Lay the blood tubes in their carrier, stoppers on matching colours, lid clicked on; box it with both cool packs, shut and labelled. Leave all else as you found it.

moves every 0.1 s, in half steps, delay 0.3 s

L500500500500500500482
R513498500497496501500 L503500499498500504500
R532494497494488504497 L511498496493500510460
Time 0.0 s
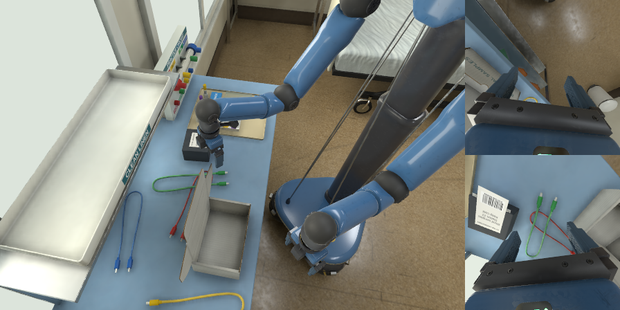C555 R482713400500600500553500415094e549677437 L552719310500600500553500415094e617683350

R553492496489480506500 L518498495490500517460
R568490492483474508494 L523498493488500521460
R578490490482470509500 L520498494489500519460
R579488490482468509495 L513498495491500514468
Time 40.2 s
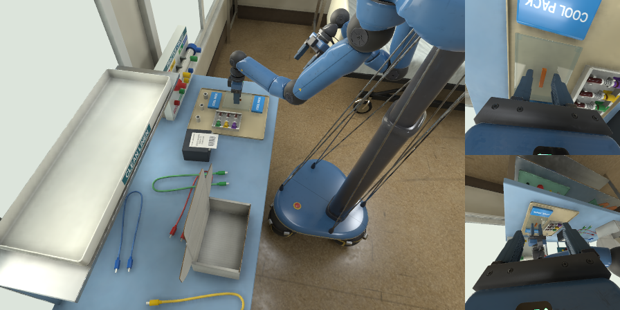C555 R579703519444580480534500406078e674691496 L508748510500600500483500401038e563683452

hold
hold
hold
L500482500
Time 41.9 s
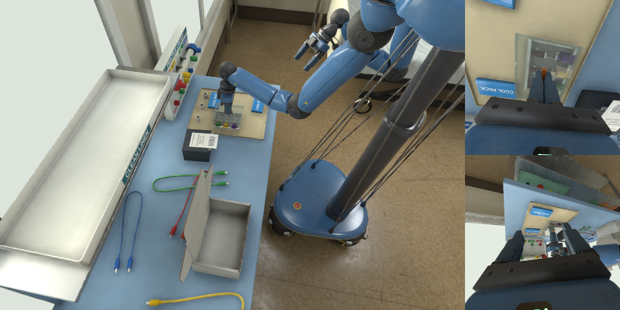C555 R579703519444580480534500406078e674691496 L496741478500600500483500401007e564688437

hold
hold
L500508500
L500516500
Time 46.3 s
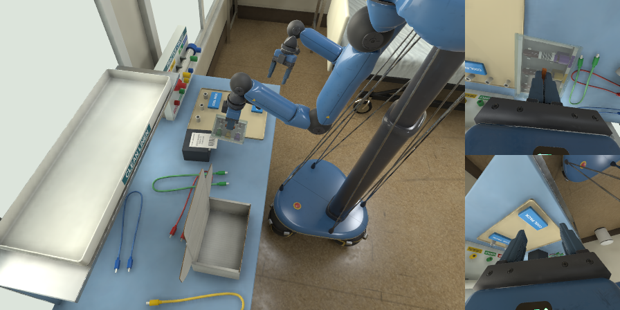C555 R551726516475590464585503448067e639691512 L500717433484599504483501402007e581693423

R453542498507468494500 L518500398496500500500
R458542496507472494500 L519500397496500500500
R476538491506482496500 L517500396496500500500
R490532489503494499497 L517500396494500499500
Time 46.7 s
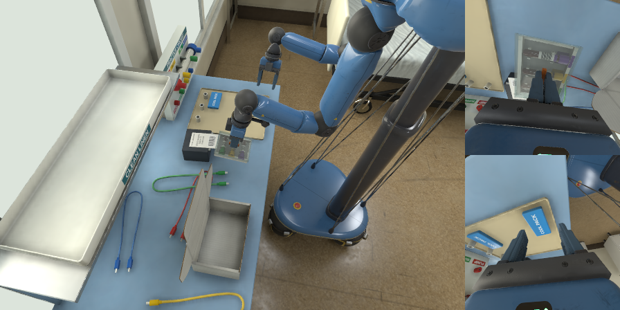C555 R539737516490593465597500474064e623685515 L504717407484599501482498402007e585693421

R499520493 L517498396
R501504498 L517498396496500500500
L517498396496500500500
R500500500 L517500397494500499500
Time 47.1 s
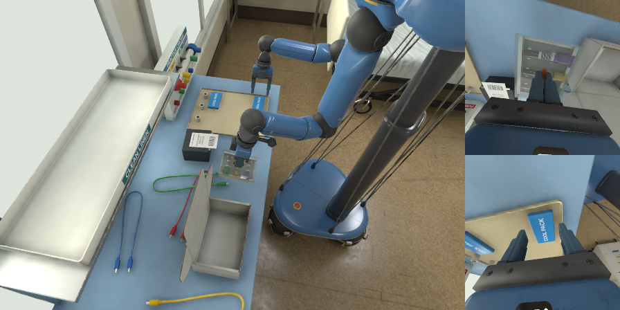C555 R536742514494594466598499480061e618683515 L507717388484599498482496402007e583693418

L515500397
L516500399496500500500
L514498407496500500500
L512498422
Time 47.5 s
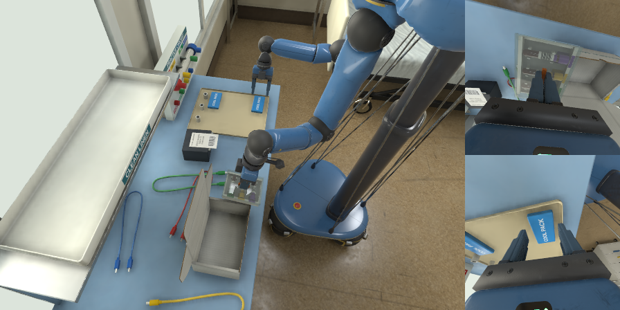C555 R536742514493594466598500479061e618683515 L511717365484599496482493402007e578692412

L509498447496500498500
L505498469
L502498486
hold
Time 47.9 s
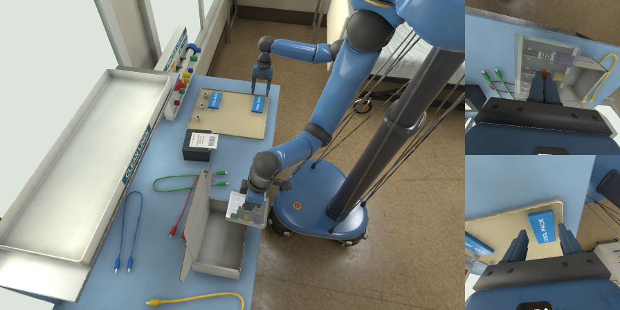C555 R536742514493594466598500479061e618683515 L514717348484599494482491402007e575690405

hold
R500512500 L483500490
R502526501 L462500478
R500534500 L443500467
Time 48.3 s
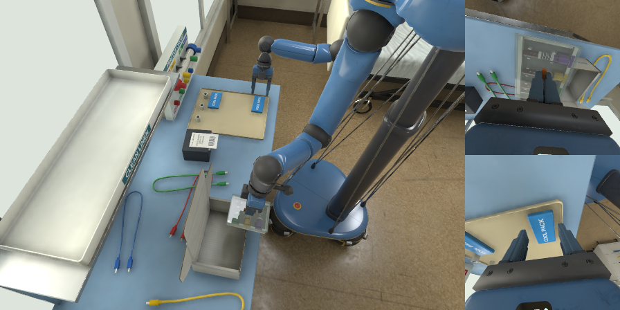C555 R536742514493594466598500479061e618683515 L514717347485599493482490402007e574690404

R500536500 L433502460
R500528500 L428504456
R500518500 L433506458
L454522472502500496500
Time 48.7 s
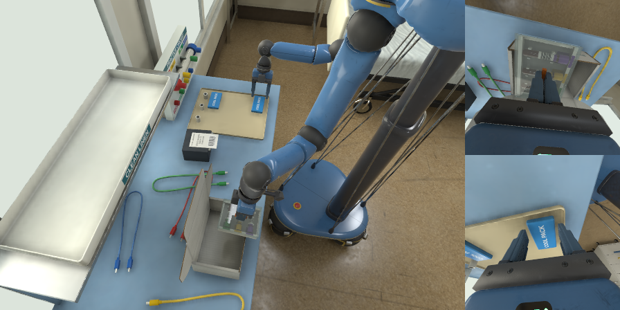C555 R536749514493594466598500479061e617682515 L503718340485599493482490402007e566686397

R502502501 L474542484505500489500
L490556493505500485500
L496562498506500483500
L500564500506500487500
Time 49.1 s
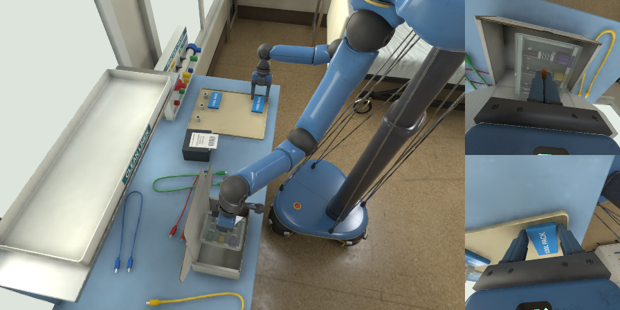C555 R536752514493594466598500479061e617682515 L492724333489599495482493402007e556680390

L500560500504500491500
L502552501
L502544501
L502534501500500500500
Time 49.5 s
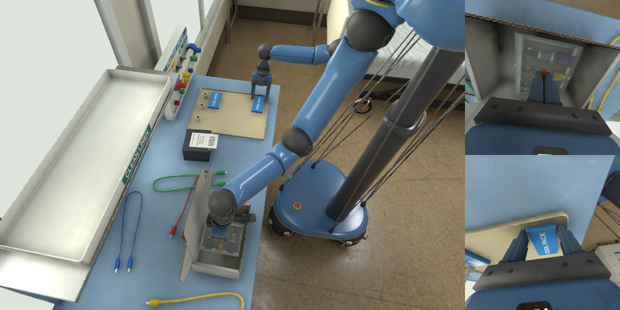C555 R536752514493594466598500479061e617682515 L492739333500600500481500402007e551676387

L500522500
L500510500
hold
hold
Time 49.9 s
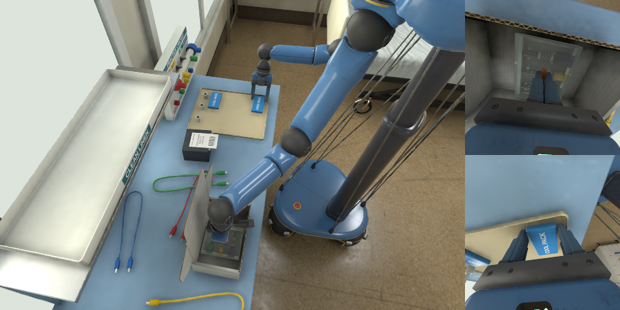C555 R536752514493594466598500479061e617682515 L492746333500600500481500402007e551676386

R500498500500498500490 L502500501500500500510
L500500500500500500508
hold
hold
hold
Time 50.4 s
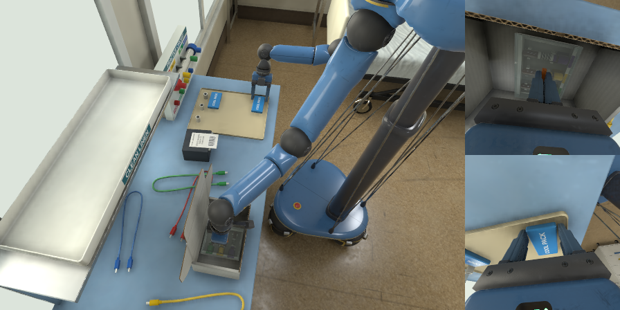C555 R536752514493594466598500480061e616682515 L492746333500600500481500402011e551676386

hold
R502500501500500500494
hold
hold
R500486500 L502476501
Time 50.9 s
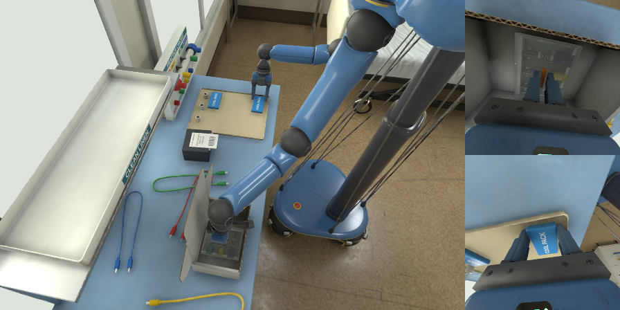C555 R536752514493594466598500480056e616682515 L492747333500600500481500402015e551676386

R500468500 L502452501499500502500
R500452500 L502428501496500509500
R503448499 L503416503492502516505
R503458499 L508422521493506521500
R500472500 L513438543495510520516
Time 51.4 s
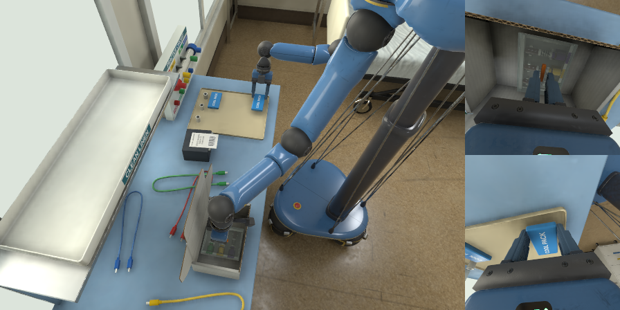C555 R536746514493594467598500480056e617682515 L492737333497600498481498402015e553678388

L516462571499518511500
R500496500 L519482592503526503515
L522494605504528502500
L524496606506528501510
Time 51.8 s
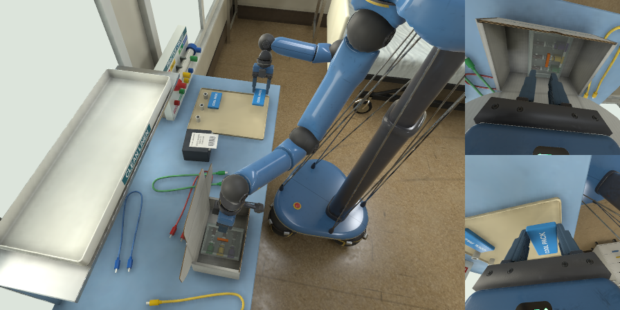C555 R536739514493594467598500480056e618683515 L494723342484599495474491404031e562685396

L522494605506528501500
L522494605506530501510
L518498608506530501500
L512500607506528501500
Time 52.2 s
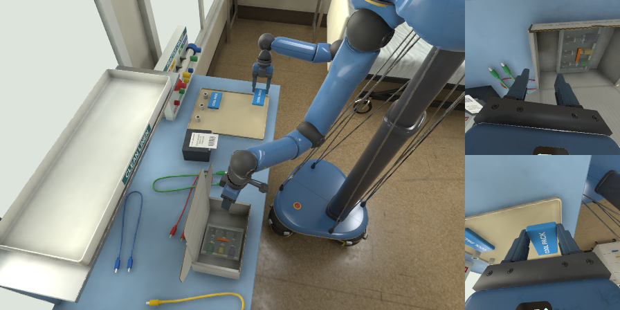C555 R536739514494594466598500480056e618683515 L499722365482598502454493411052e571690408

L506502606504528500500
L501504606504528500500
L497506607507528499500
L493508605507528499500
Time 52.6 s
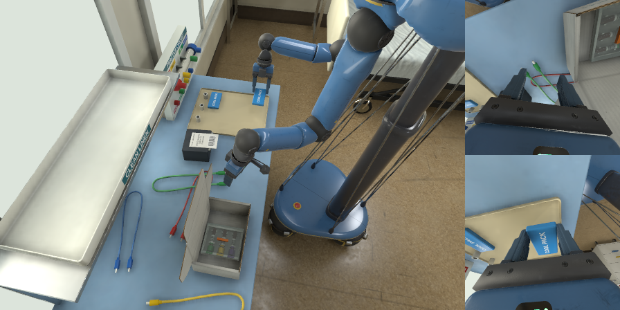C555 R536739514494594466598500480056e618683515 L501721391483598509434496425062e578692416

L493510605506526501500
L492510607506526501500
L492508607506528501500
L491508606505528503500
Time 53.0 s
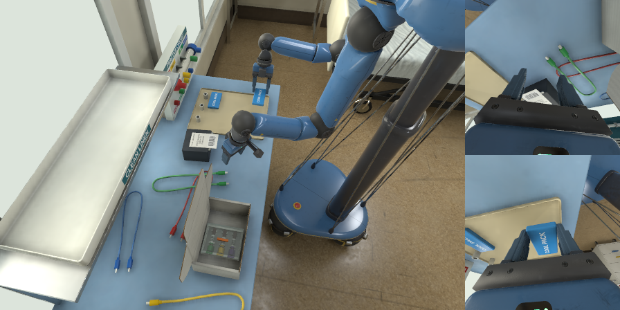C555 R536739514494594466598500480056e618683515 L500723411486598516422499438062e582693420

L491510606505526503500
L491510606506526501500
L486510606506528501500
L483512604504526500500
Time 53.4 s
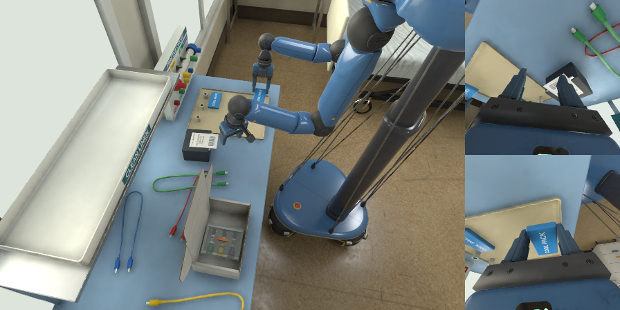C555 R536739514494594466598500480056e618683515 L499725434489597521411499455062e581693422

L477514602504526500500
L473516600506524501500
L469518600506524501500
L467520599506524501500
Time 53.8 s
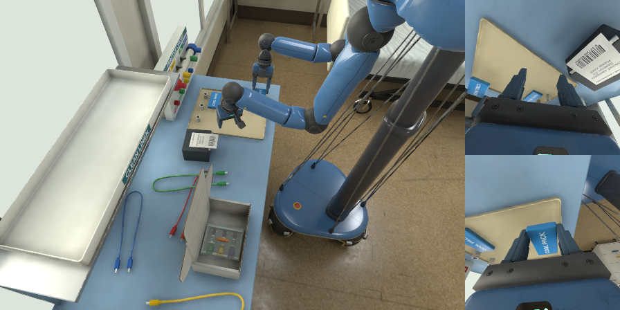C555 R536739514494594467598500480056e618683515 L495728457494596526403501474062e574692425

L465520599504524502500
L465520599504524502500
L465520599505524503500
L466520597506522501500
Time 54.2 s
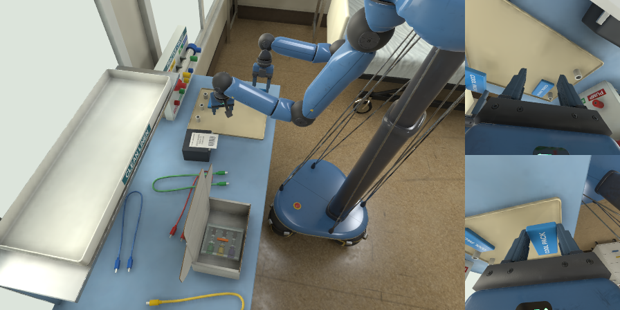C555 R536739514494594467598500480056e618683515 L489732479499595530400501492062e563688432

L468520593504522500500
L472524584504520502500
L484528559504512502500
L495528531
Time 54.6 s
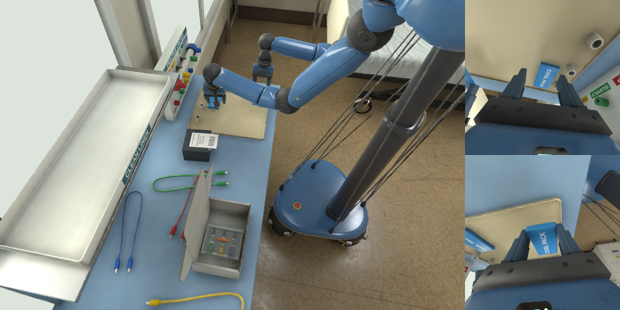C555 R536739514494594467598500480056e618683515 L481738502505594533401501512062e550681443

L499516511
L499504502
hold
hold
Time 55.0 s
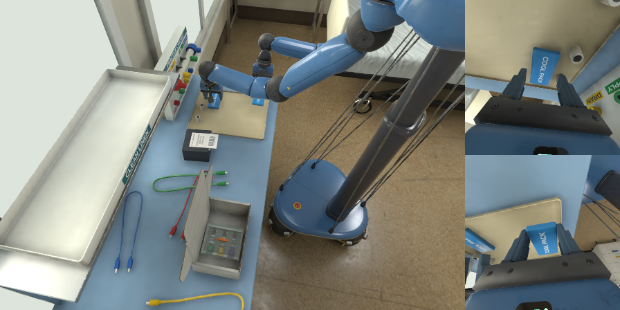C555 R536739514494594466598500480056e618683515 L480742509506594534401500516062e545676449

hold
L500514500
L498526499
L497532501
L498534499
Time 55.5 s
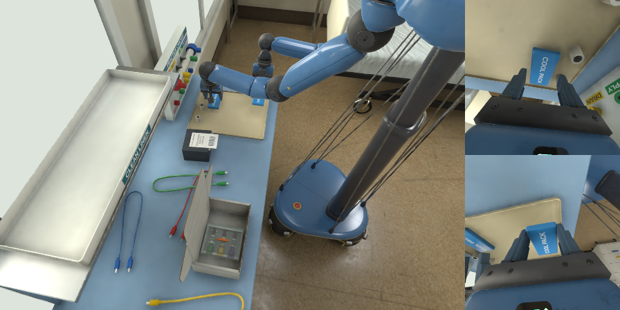C555 R536739514494594466598500480056e618683515 L479743509505594534401500515062e544676449

L500528500
L500518500
L502508501
hold
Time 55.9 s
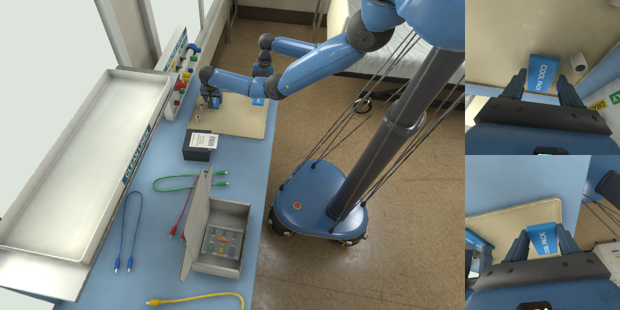C555 R536739514494594466598500480056e618683515 L479750509506594534401500516062e542674450

hold
L501498498500500500489
hold
L500500500
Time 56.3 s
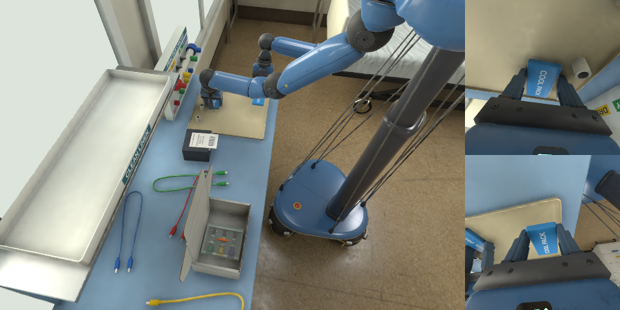C555 R536739514494594466598500480056e618683515 L479752509505594534401500515062e542674450

hold
hold
hold
hold
L500498500500500500494
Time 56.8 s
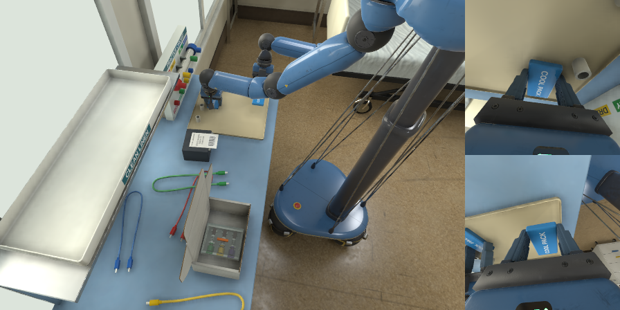C555 R536739514494594466598500480056e618683515 L479752509506594534401500516055e542674450

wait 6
L509498504
L516498512
L520498514
L518498513500500500513
L512500508
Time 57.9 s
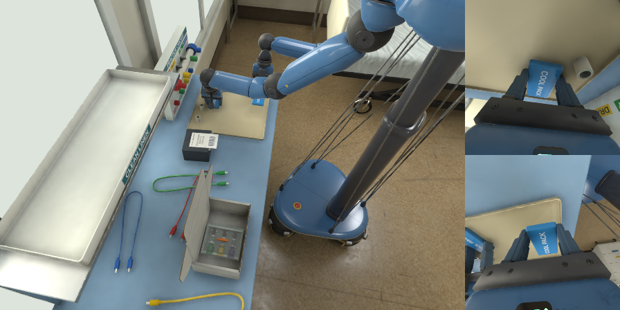C555 R536739514494594466598500480056e618683515 L481752510506594534401500516055e543675450

hold
L500498500
hold
hold
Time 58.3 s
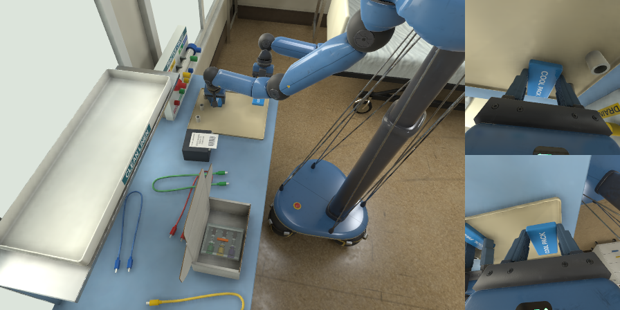C555 R536739514494594466598500480056e618683515 L483752512506594534401500516068e545676451

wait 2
L498500490
L498500481
L498498479
L499498484
